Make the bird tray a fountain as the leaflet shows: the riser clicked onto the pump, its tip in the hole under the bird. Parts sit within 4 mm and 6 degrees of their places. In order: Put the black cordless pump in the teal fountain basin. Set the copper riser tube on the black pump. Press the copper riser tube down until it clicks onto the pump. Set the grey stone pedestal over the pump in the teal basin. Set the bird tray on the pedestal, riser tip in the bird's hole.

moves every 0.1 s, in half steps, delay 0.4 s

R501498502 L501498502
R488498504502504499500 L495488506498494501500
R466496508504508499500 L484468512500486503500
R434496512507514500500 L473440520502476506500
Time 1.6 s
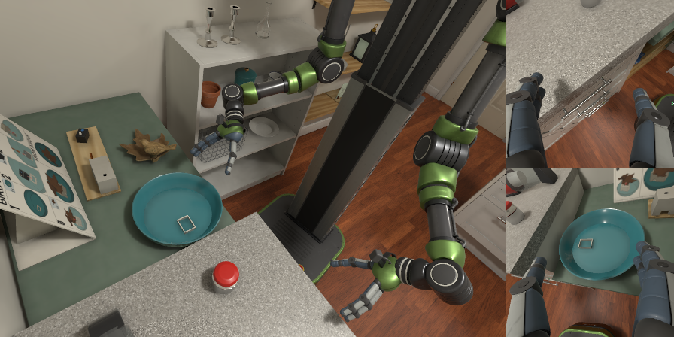C546 R498673421456555429424520562126t500425646i512574647m488574647e585614498 L589674326426567489508525597126t500575645i512426647m488426647e648613397

R405494516510520500500 L465408526506468508500
R381492518513526498500 L462386533512466509500
R367490522515530496500 L463368537514466509500
R358488523515532496500 L466362538517470510500
R356488524516532498500 L469356538517472510500
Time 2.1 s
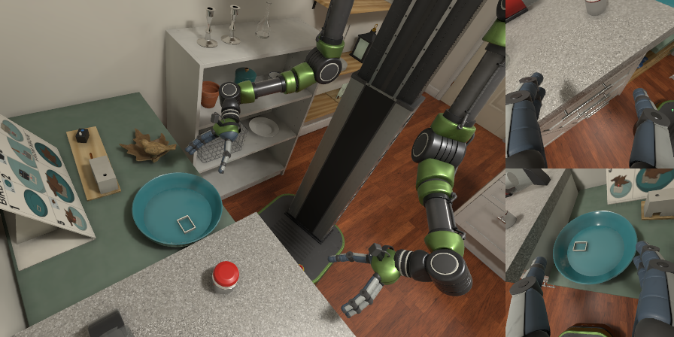C546 R491673422453557433428519566126t500425646i512574647m488574647e583614497 L586668328427566483499524597126t500575645i512426647m488426647e649613401

R356488524518532497500 L470358537519476509500
R356488524518534497500 L475360536519478509500
R359486525516534495500 L478370534516482508500
R363486524515532496500 L483386530515484506500
R375486523515530496500 L488408524512488506500
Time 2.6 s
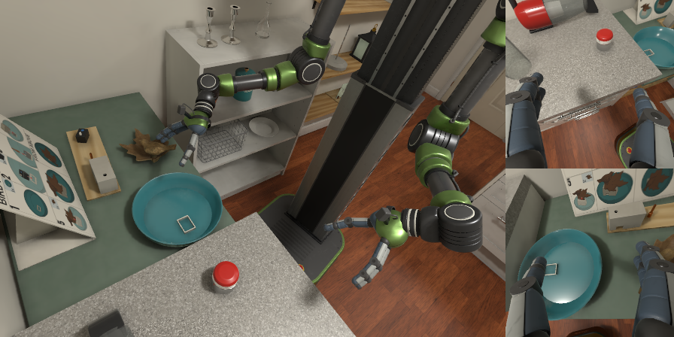C546 R463672426442564450443513582126t500425646i512574647m488574647e568615492 L578641334428564473476514596126t500575645i512426647m488426647e651615412

R391486521513526498500 L493432518
R415486516510522497500 L497456512505496504500
R437488512509516498500 L499476506
R462492509504512499500
R481494504503506500500
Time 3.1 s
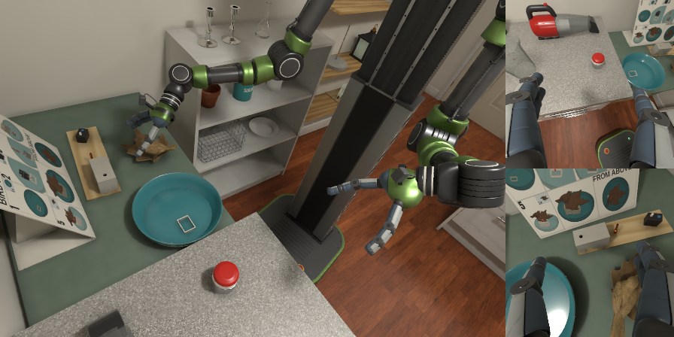C546 R434670432435570471463504593126t500425646i512574647m488574647e548612487 L574617340429564471464502593126t500575645i512426647m488426647e651615413

hold
hold
hold
hold
hold
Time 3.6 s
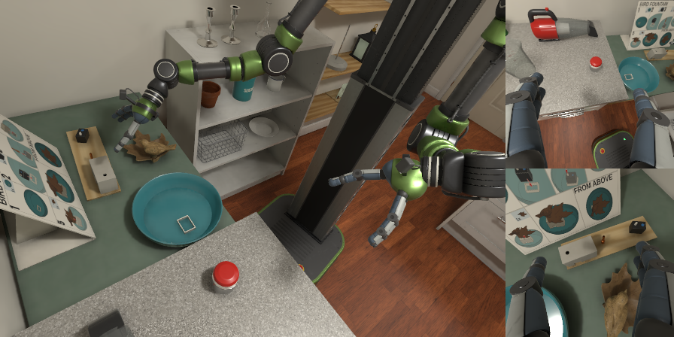C546 R423668434433572481473500596126t500425646i512574647m488574647e537608484 L573613341429564471463500593126t500575645i512426647m488426647e651615412

L504500502
R504498502 L506498501
hold
L504498502
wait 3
B501499499
B508495494
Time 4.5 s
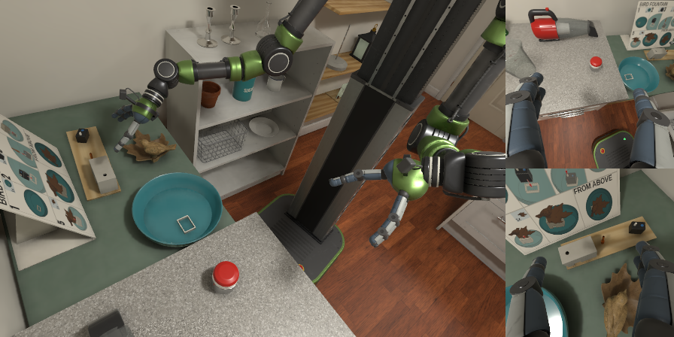C546 R423668434433572481473500596126t500425646i512574647m488574647e537608484 L574613341429564471463500593126t500575645i512426647m488426647e651615412

B519488484
B532479473
B542472465
B548469461
B548469460
B543471463
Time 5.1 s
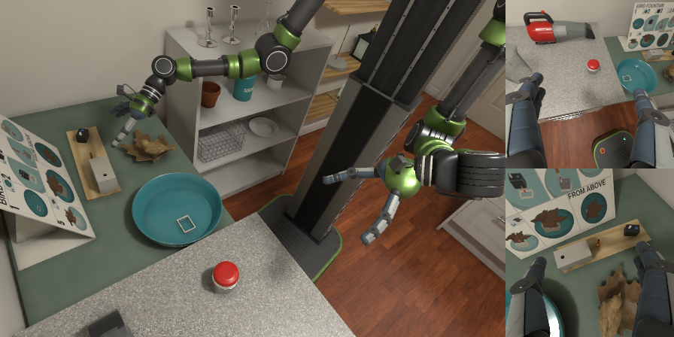C546 R419667439432571483476500597126t500425646i512574647m488574647e534608484 L567612342428564473465500594126t500575645i512426647m488426647e646615411

B534476470
B523485480
hold
hold
hold
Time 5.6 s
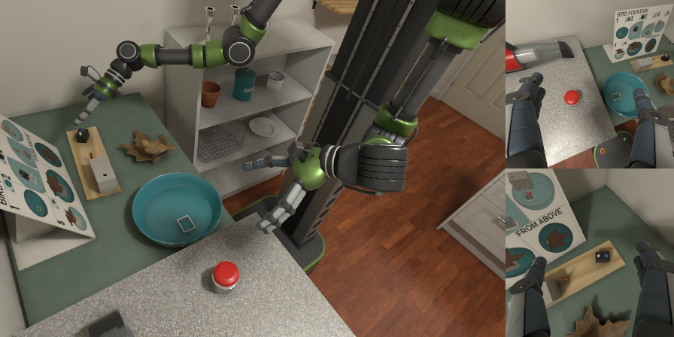C546 R386669460431572492488500599126t500425646i512574647m488574647e510608491 L519614345426565483478500598126t500575645i512426647m488426647e612615403

hold
hold
hold
L494500502
hold
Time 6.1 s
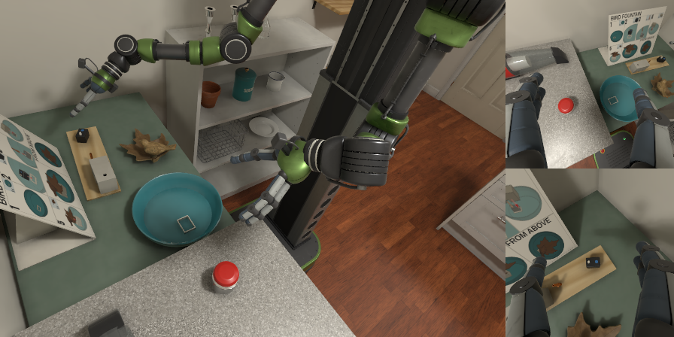C546 R385667465430572494491500600126t500425646i512574647m488574647e505608493 L516613347425564485480500598126t500575645i512426647m488426647e603615403

hold
hold
hold
hold
hold
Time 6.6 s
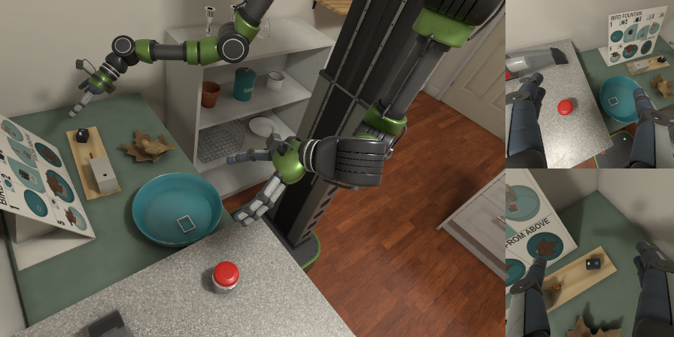C546 R383669465431572494491500600126t500425646i512574647m488574647e504608493 L513613347425564485480500598126t500575645i512426647m488426647e603615402

hold
R501506502e500508500 L503508500e499508498
R504520502e500522500 L504520502e500522500
R504538502e497538500 L506540501e500538500
R503554500e497548500 L503556500e501550502
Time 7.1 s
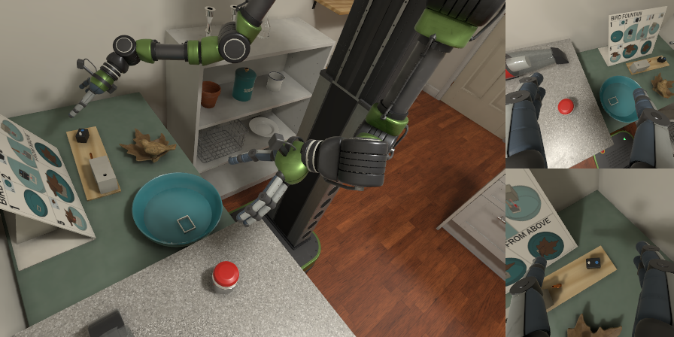C546 R383668465431572494491500600126t500425646i512574647m488574647e504608493 L514613347425564485480500598126t500575645i512426647m488426647e603615402

R502564499e494552499 L503566500e502554503
R502562499e494554499 L500562500e501556502
R502556499e497554500 L501556502e500554500
R503552500e497554500 L503554500e499554498
R503550500e499554498 L503550500e499554498
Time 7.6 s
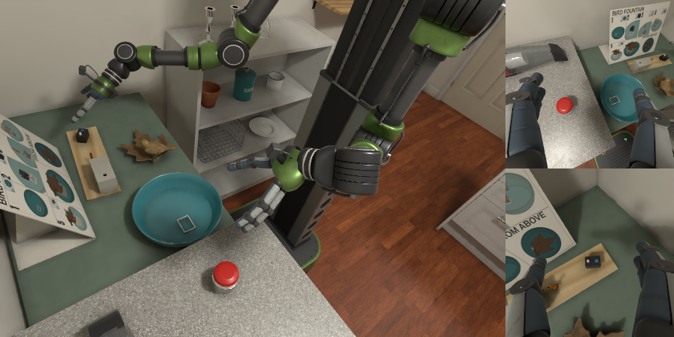C546 R383675466431572494491500600126t500425646i512574647m488574647e504613493 L514620347425564485480500598126t500575645i512426647m488426647e603620403

R503552500e497554500 L503552500e499554498
R503550500e497554500 L503550500e498554497
R501548502e500554500 L503550500e498554497
R501538502e503556500 L503540500e495554494
R501524502e502540499 L503524500e495538494
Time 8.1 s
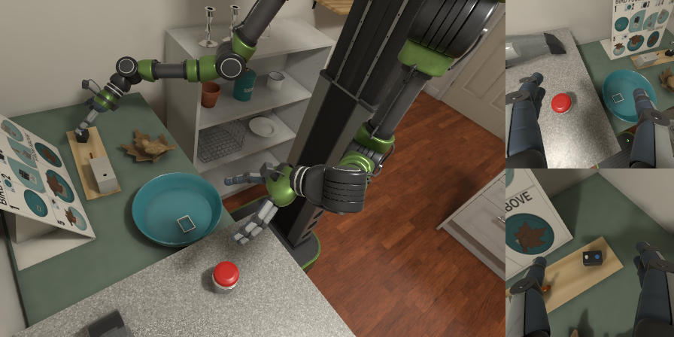C546 R383687465431572494491500600126t500425646i512574647m488574647e504624493 L514632347425564485480500598126t500575645i512426647m488426647e603631403

hold
R503500500
hold
hold
hold
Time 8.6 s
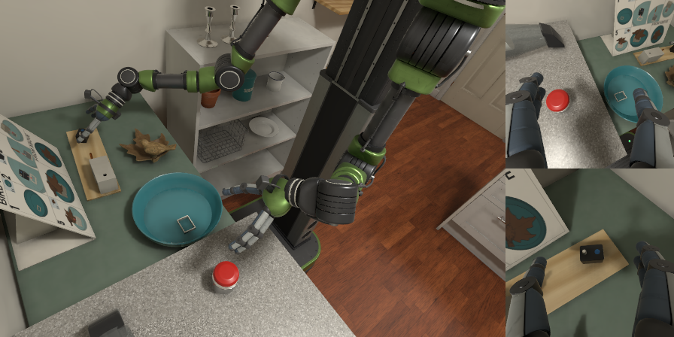C546 R383696465431572494491500600126t500425646i512574647m488574647e504635493 L514640347425564485480500598126t500575645i512426647m488426647e603642402

R498500501t500502500i500498500m500498500
R495500504t500511500i500489500m500489500
Rt500512500i500488500m500488500
Rt500511499i500489499m500489499
Rt500510499i500490499m500490499
Rt500511500i500489500m500489500 L503500500
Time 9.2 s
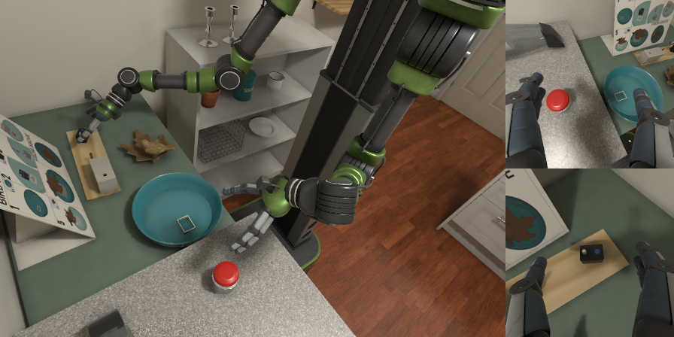C546 R383696465431572494491500600126t500427646i512572647m488572647e504636493 L514641347425564485480500598126t500575645i512426647m488426647e603643402

Rt500512500i500488500m500488500
Rt500512500i500488500m500488500
Rt500509500i500493500m500493500
Rt500502500i500498500m500498500
Rt500508500i500494500m500494500
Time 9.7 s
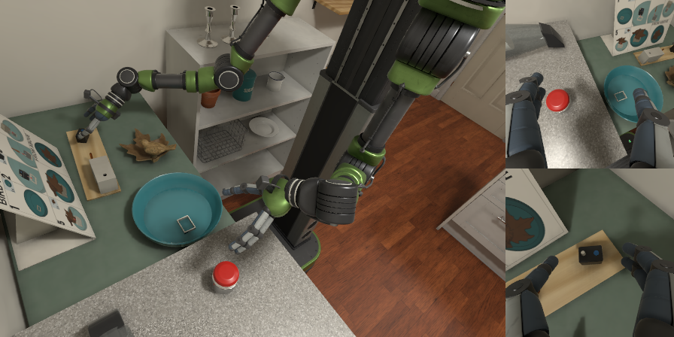C546 R382696466431572494491500600090t500446645i512553647m488553647e503635493 L514641347425564485480500598126t500575645i512426647m488426647e603643402

Rt500519498i500485499m500485499
Rt500505500i500496500m500496500
Rt500494500i500504500m500504500
hold
hold
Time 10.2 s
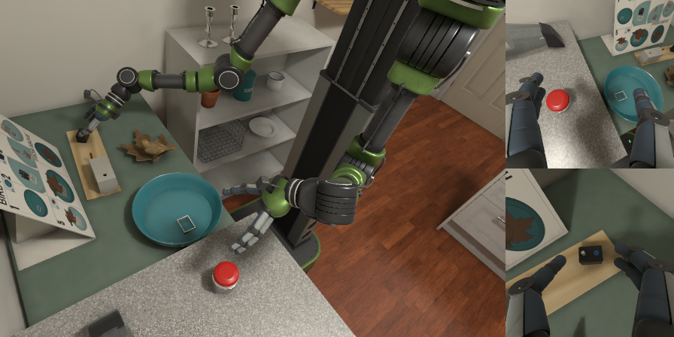C546 R382696466431572494491500600066t500458645i512542647m488542647e503635493 L514641347425564485480500598126t500575645i512426647m488426647e603643402

hold
R493512500t500503500i500497500m500497500
R484524499t500514498i500490499m500490499
R479538498t500504500i500497500m500497500
R482542499t500514498i500488499m500488499
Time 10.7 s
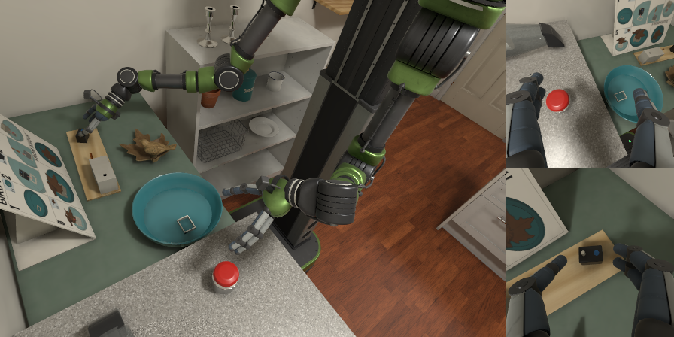C546 R382696466431572494491500600068t500457645i512542646m488542646e503635493 L514641347425564485480500598126t500575645i512426647m488426647e603643402

R487538500t500496501i500502501m500502501
R493530500
R498518501
Ri500502500m500502500
hold
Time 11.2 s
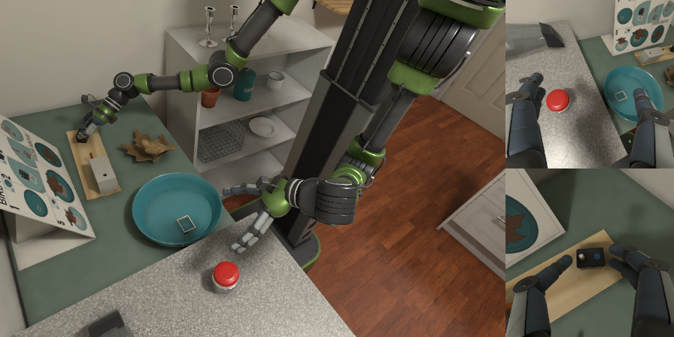C546 R379702466431572494491500600048t500468644i512533646m488533646e498633493 L514641347425564485480500598126t500575645i512426647m488426647e603643402

R503500500
hold
hold
Rt500508500i500491500m500491500
Rt500512500i500488500m500488500
Rt500512500i500488500m500488500
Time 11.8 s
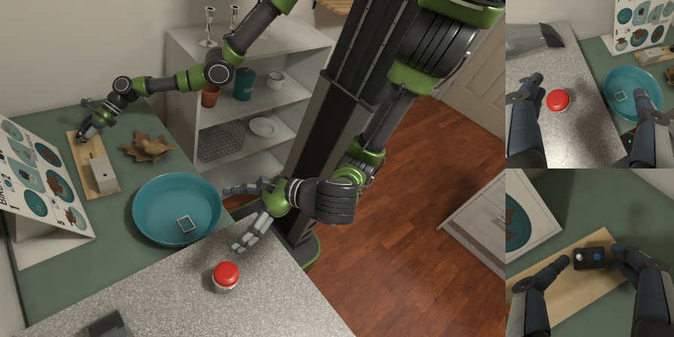C546 R378706466431572494491500600059t500461645i512538647m488538647e495631493 L514641347425564485480500598126t500575645i512426647m488426647e603643402

Rt500512500i500487500m500487500
Rt500506498i500495498m500496498
Rt500514495i500491496m500491496
Rt500520492i500486495m500486495
hold
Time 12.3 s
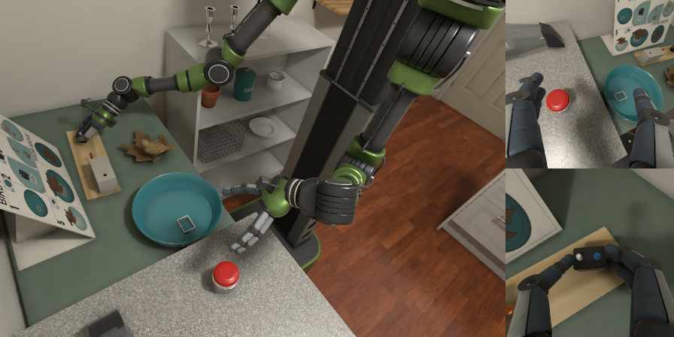C546 R378706466431572494491500600042t500470646i512529647m488529647e494631493 L514641347425564485480500598126t500575645i512426647m488426647e603643402

R503486500i500483496m500483496
R502466499t500518495
R511448492
R528440477500496500500
R552438456500492500500
R580440436500488500500
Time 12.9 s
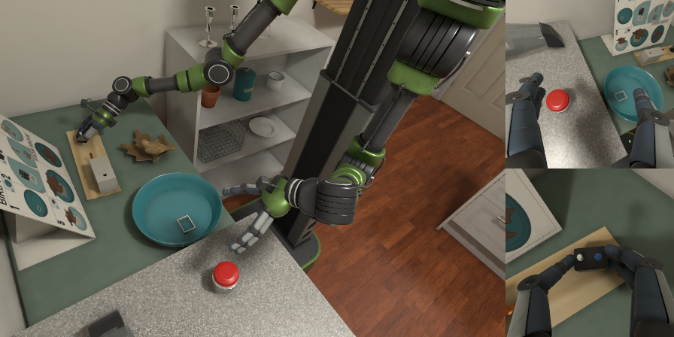C546 R378706466431572494491500600040t500472644i512529646m488529646e495631493 L514641347425564485480500598126t500575645i512426647m488426647e603643402

R600440421501486502500
R614444413500486503500
R621448411498484501500
R624456408498484501500
R624466405500484500500
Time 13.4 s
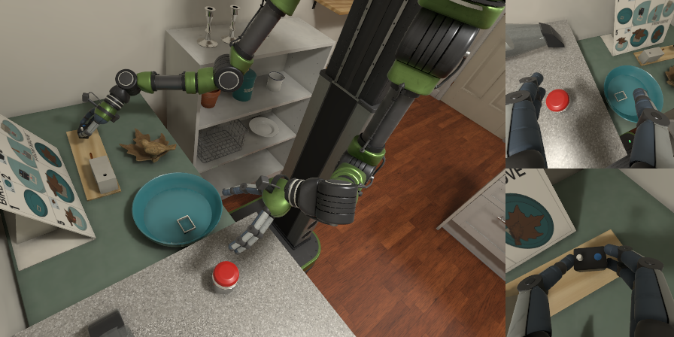C546 R385695460431572491487500599040t500471645i512529646m488529646e505636492 L514641347425564485480500598126t500575645i512426647m488426647e603643402

R626478404500484500500
R626488404500482500500
R627496406500482500500
R627502406500482500500
R627508406500482500500
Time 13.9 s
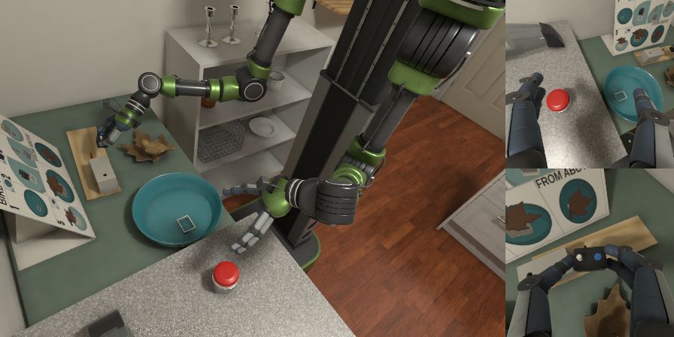C546 R409685441432572484477500597040t500471645i512529646m488529646e526642492 L514641347425564485480500598126t500575645i512426647m488426647e603643402

R627514406499480498500
R627518406499480498500
R624524405499480498500
R624530405499480498500
R623536407500480500500
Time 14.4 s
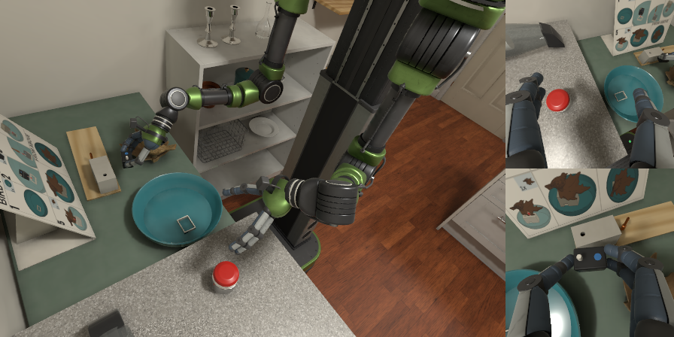C546 R435684421434572477466499594040t500471645i512529646m488529646e539643495 L514641347425564485480500598126t500575645i512426647m488426647e603643402

R618540407497480500500
R610540413498482501500
R596538424497484500500
R579532439500486500500
R560524453499490498500
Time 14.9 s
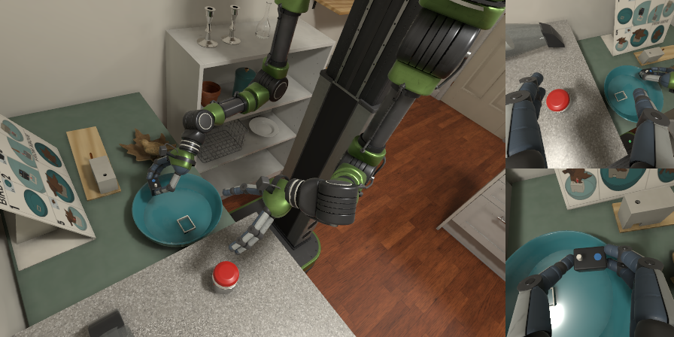C546 R460690401439572468453499588040t500471645i512529646m488529646e543643499 L514641346425564485480500598126t500575645i512426647m488426647e603643402

R540516470
R521506485499496498500
R509502496
hold
hold
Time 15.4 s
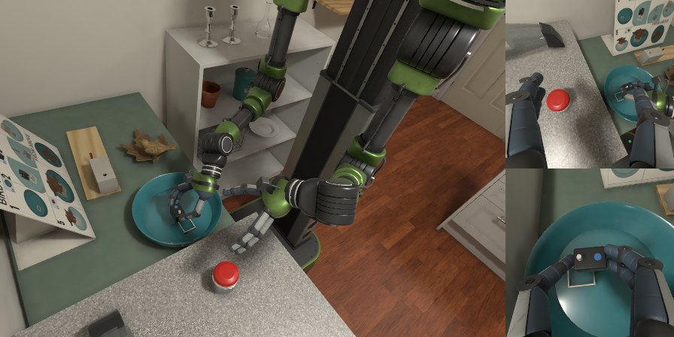C546 R479697385442572461444499583040t500471645i512529646m488529646e541643497 L514641346425564485480500598126t500575645i512426647m488426647e603643402

hold
hold
hold
hold
hold
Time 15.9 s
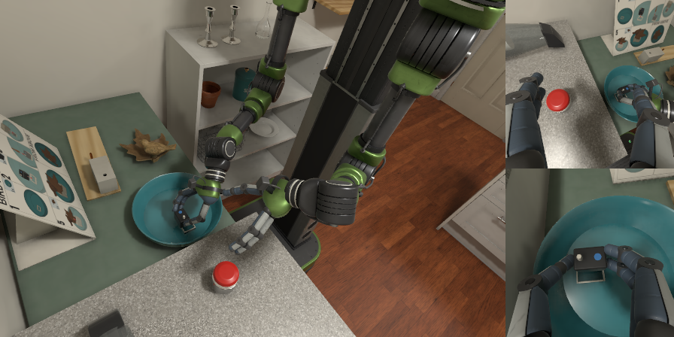C546 R482698383443572460443500582040t500471645i512529646m488529646e541643496 L514641346425564485480500598126t500575645i512426647m488426647e603643402

hold
hold
R500498503
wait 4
R504502502
R508506504
R511510504
R512510506500500503500
R511508504
R511508504500498503500
R511510504
R511510504
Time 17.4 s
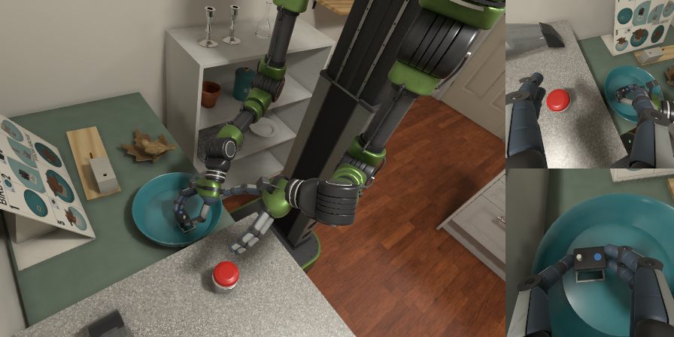C546 R483699383443572460443500582040t500471645i512529646m488529646e541643497 L514641346425564485480500598126t500575645i512426647m488426647e603643402

R509512506
R505512504
R504514505
R502514503
R502514503
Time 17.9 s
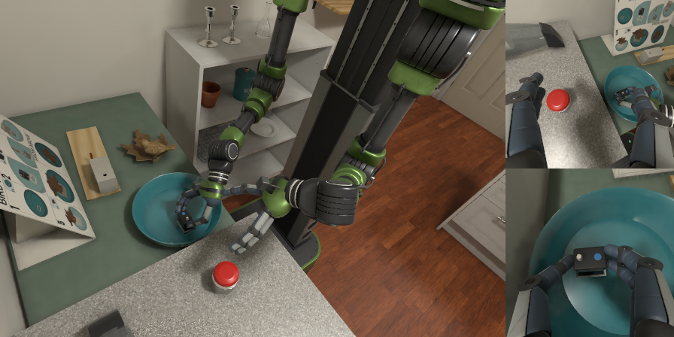C546 R485701384443571460442499581040t500471645i512529646m488529646e541643498 L514641346425564485480500598126t500575645i512426647m488426647e603643402

R503514500
R501512502
R501510502
hold
hold
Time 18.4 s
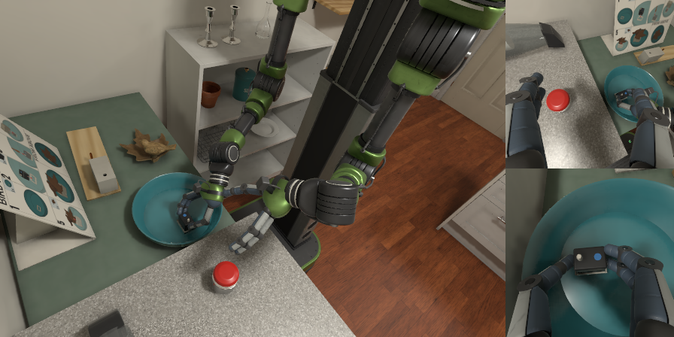C546 R485705384443571460442499581040t500471645i512529646m488529646e541643498 L514641346425564485480500598126t500575645i512426647m488426647e603643402

hold
R501498502500500500500
hold
hold
hold
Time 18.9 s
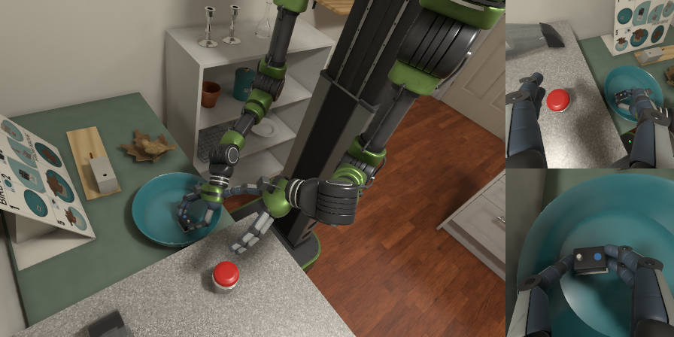C546 R485706384442571459442499581040t500471645i512529646m488529646e541643497 L514641347425564485480500598126t500575645i512426647m488426647e603643402

Rt500517495i500484496m500484496
R501500502t500508498i500492498m500492498
Rt500499500i500501500m500500501
Rt500499500i500502500m500502500
Rt500498500i500503500m500503500
Rt500497500i500504500m500504500
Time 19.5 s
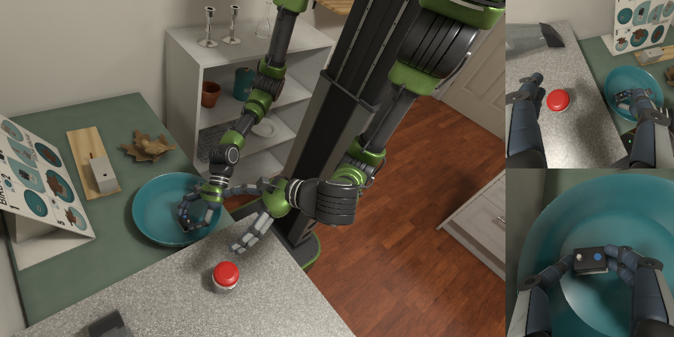C546 R486706384442571460442499581040t500471645i512529646m488529646e541643497 L514641346425564485480500598126t500575645i512426647m488426647e603643402

Rt500493500i500506500m500506500
hold
Rt500496501
hold
hold
R501484502
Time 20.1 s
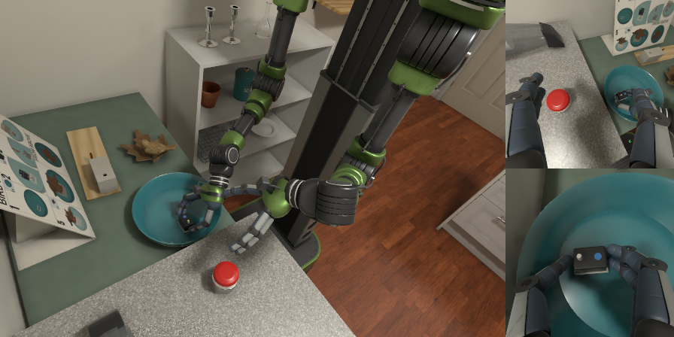C546 R486706384442571460442499581053t500465645i512535647m488535647e541643497 L514641346425564485480500598126t500575645i512426647m488426647e603643402

R501462502
R493444508500504500500
R482436513499508496500
R454442529502518489500
R423450544503530480500
R395458560504542475500
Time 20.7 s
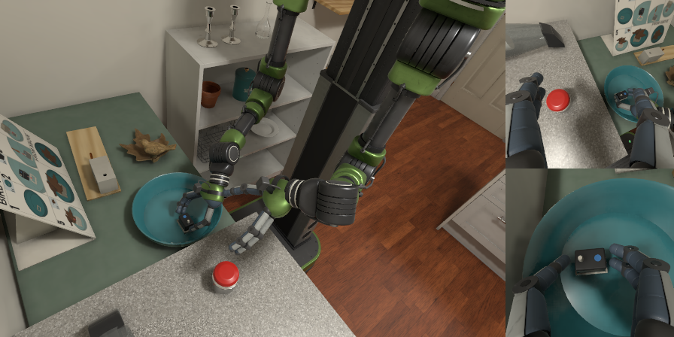C546 R485703384442571459442499581057t500462646i512537647m488537647e541643498 L514641346425564485480500598126t500575645i512426647m488426647e603643402

R375462570505550469500
R364466576505556466500
R357468579504558465500
R356474582504560465500
R355476583501558464500
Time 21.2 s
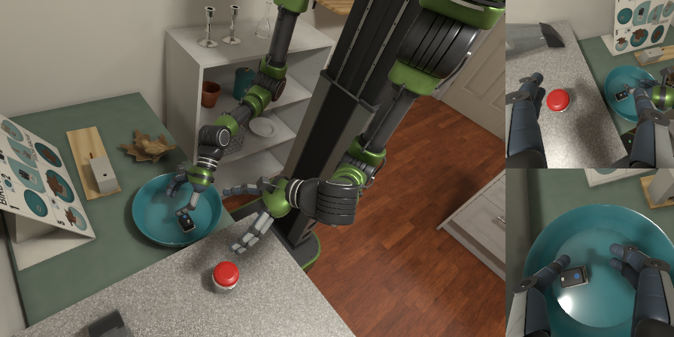C546 R472692392445578471457504590057t500462646i512537647m488537647e542643498 L514641346425564485480500598126t500575645i512426647m488426647e603643402

R355480583499558466500
R355480583498558467500
R355484583496558468500
R355486583495560469500
R358494583492560469500
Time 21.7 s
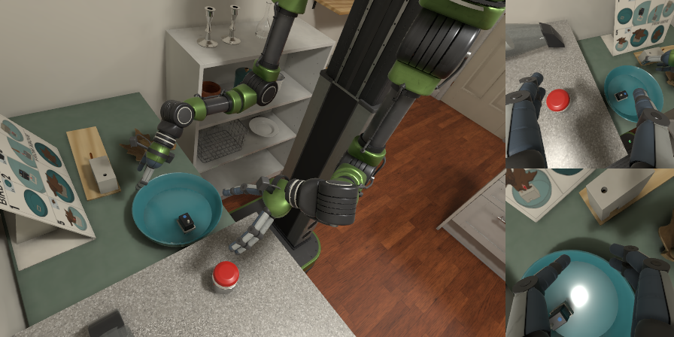C546 R443687409459591492498508600057t500462646i512537647m488537647e532642489 L514641346425564485480500598126t500575645i512426647m488426647e603643402

R361506581492558469500
R378524573493554470500
R398542561495548474500
R427552546496538478500
R454550532498526484500
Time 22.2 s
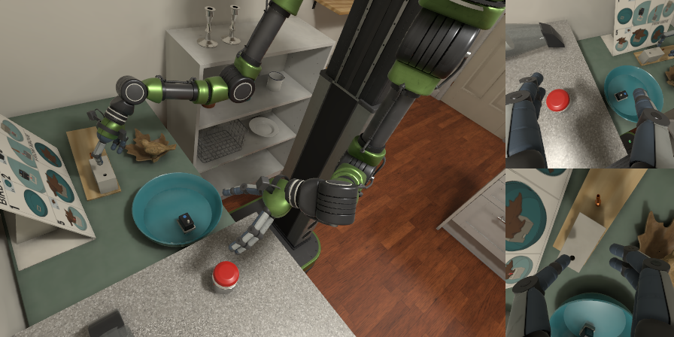C546 R414685426481598501541507591057t500462646i512537647m488537647e511637481 L514641346425564485480500598126t500575645i512426647m488426647e603643402

R476536518498516491500
R492518509
R500506503
hold
hold
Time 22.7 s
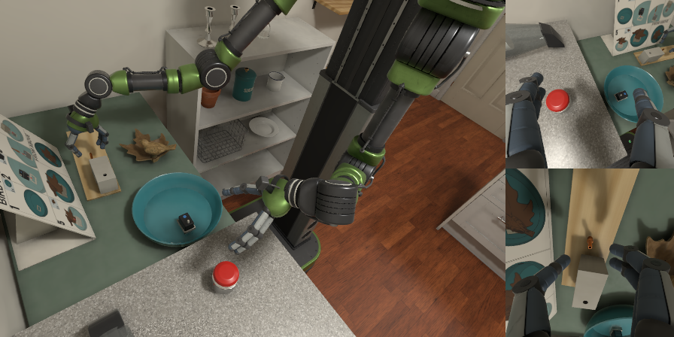C546 R396694436499600500566500575057t500462646i512537647m488537647e490626478 L514641347425564485480500598126t500575645i512426647m488426647e603643402

R503498500500500500500
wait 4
Rt500501500i500499500m500499500
Rt500509500i500491500m500491500
Rt500512500i500488500m500488500
R500500500t500512500i500488500m500488500
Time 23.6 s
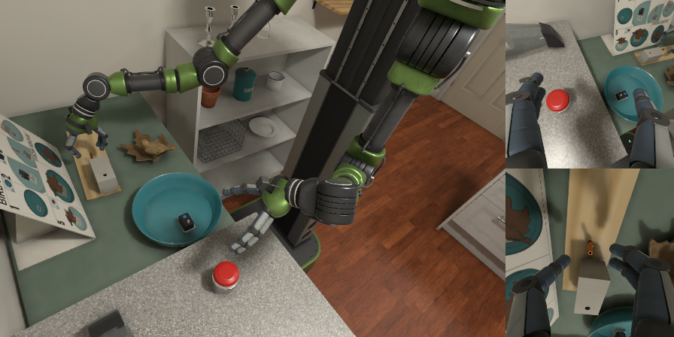C546 R395696437500600500568500573057t500462646i512537647m488537647e488625478 L514641347425564485480500598126t500575645i512426647m488426647e603643402

Rt500502500i500499500m500499500
Rt500511497i500492498m500492498
Rt500505500i500496500m500495500
hold
Rt500503500i500498500m500498500
Rt500515494i500488496m500488496
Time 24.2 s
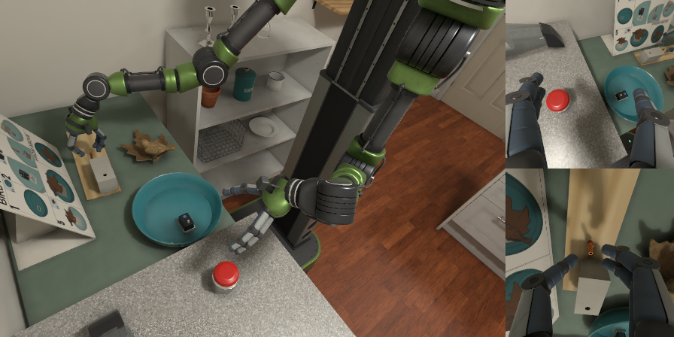C546 R395696437500600500568500573034t500474646i512525647m488525647e488625478 L514641347425564485480500598126t500575645i512426647m488426647e603643402

Rt500499500i500499500m500499500
R501508502m500502501
R500524503
R498540501i500502501
R498550501
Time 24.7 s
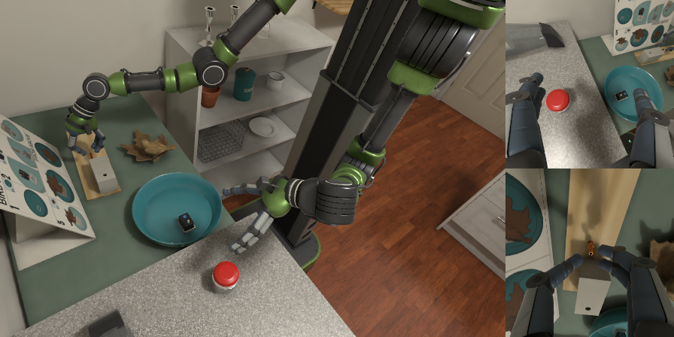C546 R395696437500600500568500573017t500484644i512519645m488518646e488625478 L514641347425564485480500598126t500575645i512426647m488426647e603643402

R500550500
R501546502
R503532500
hold
hold
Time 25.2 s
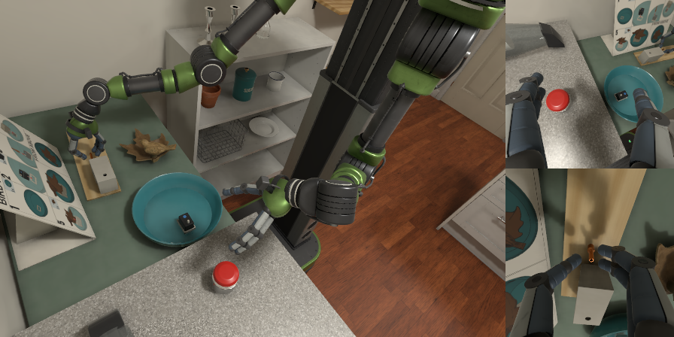C546 R395702437500600500568500573024t500479645i512520646m488520646e486623477 L514641347425564485480500598126t500575645i512426647m488426647e603643402

R503500500
hold
hold
Rt500505500i500495500m500495500
hold
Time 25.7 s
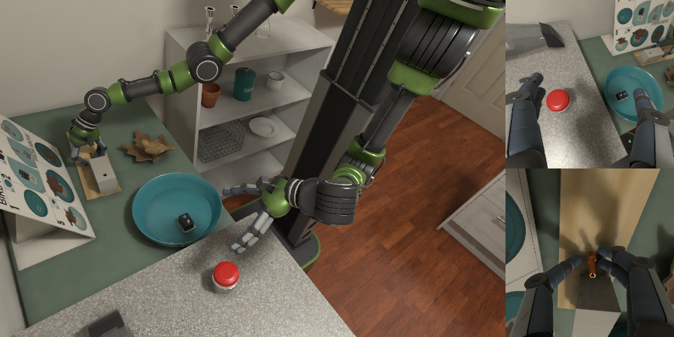C546 R395709437500600500568500573024t500479645i512520647m488520646e483621476 L514641347425564485480500598126t500575645i512426647m488426647e603643402

Rt500505500i500495500m500495500
Rt500505500i500495500m500495500
Rt500505500i500495500m500495500
Rt500505500i500495500m500495500
Rt500505500i500495500m500495500
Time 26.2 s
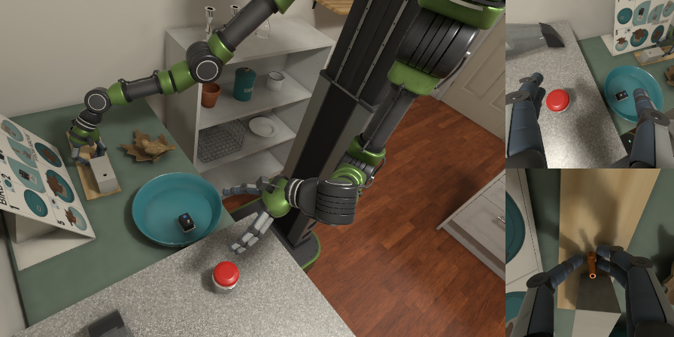C546 R395709437500600500568500573017t500482645i512517647m488517647e483620476 L514641347425564485480500598126t500575645i512426647m488426647e603643402

Rt500505500i500495500m500495500
Rt500499500i500495500m500499500
Rt500503499i500498499m500497499
R503492500t500505497i500497498m500496498
R501470502t500505498i500499499m500497499
